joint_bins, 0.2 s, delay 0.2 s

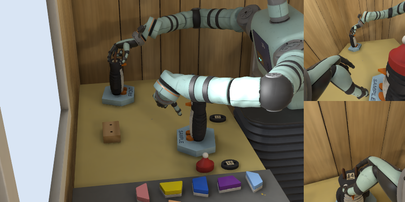R joints 64 69 -44 106 59 -60 126, 662 -215 166, 40 63 -67, 84 -54 -1, 33, tips 13 8 104, 13 69 105, 6 38 52. L joints 83 84 -71 105 151 -61 -1, 490 198 152, -38 -32 -87, -64 77 0, 44, tips 13 0 104, 13 -77 105, 5 -36 62. Torso joints 151. Base. Camera 625 1424 805, -6 -89 -45, -100 8 -2

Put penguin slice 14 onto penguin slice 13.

127 134 130 132 133 129 127 122 128 125 128 128 131 128 128 128 129 128 128 128 128 128 128 128 140 128 128 128 128 128 128 128 128 128 128 128 128 128
